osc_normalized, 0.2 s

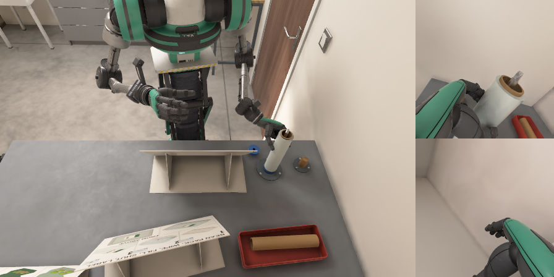R 449 -80 489, 36 93 11, 84 -38 39, 96, tips 15 -12 123, 21 106 124, 4 106 125, -13 107 122, -28 104 102. L 487 288 186, 91 -2 -41, -3 -100 -2, 50, tips 16 -14 124, 23 -79 125, 5 -80 125, -10 -43 56, -22 -42 51. Base. Camera 954 -177 987, -57 19 -80, 26 96 4

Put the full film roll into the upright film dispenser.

[0.000, 0.000, 0.000, 0.000, 0.000, 0.000, -1.00, 0.000, 0.000, 0.000, 0.000, 0.000, 0.000, 0.000, 0.000, 0.000, 0.000, 0.000, 0.000, 0.000, 0.000, 0.000, -0.004, 0.002, 0.000, 0.000, 0.000, 0.000, 0.26, -0.012, 0.063, 0.043, 0.002, -0.034, 0.012, 0.002, -0.038, 0.018, 0.000, 0.000, 0.000, 0.000, 0.000, 0.000, 0.000, 0.000, 0.000]
